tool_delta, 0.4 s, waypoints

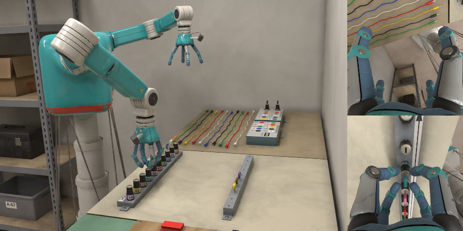R -104 423 1132, -1 100 0, -45 0 89, 29, tips 0 -22 122, 21 0 122, 0 21 122, -21 0 122. L 47 157 1711, 0 100 0, 13 0 -99, 126, tips 0 73 123, 73 0 123, 0 -73 123, -73 0 123. Base. Camera 498, -1 23 97, 100 5 0

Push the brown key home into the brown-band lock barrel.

R482482468500500500499t500501501i500500501m500501501r499500501 L500500500 B500500500
